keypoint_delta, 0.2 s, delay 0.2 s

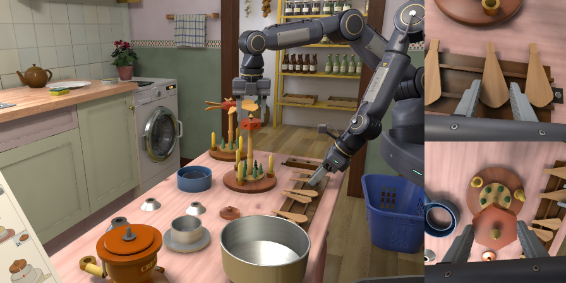R 116 266 1057, 0 100 0, 99 0 -15, 59. L 315 456 1020, -53 82 23, 39 0 92, 40. Base. Camera 482, 0 31 95, 100 1 0

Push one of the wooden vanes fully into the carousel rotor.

R500500500518500522483500479 L478450473514493519516505539 B500500500
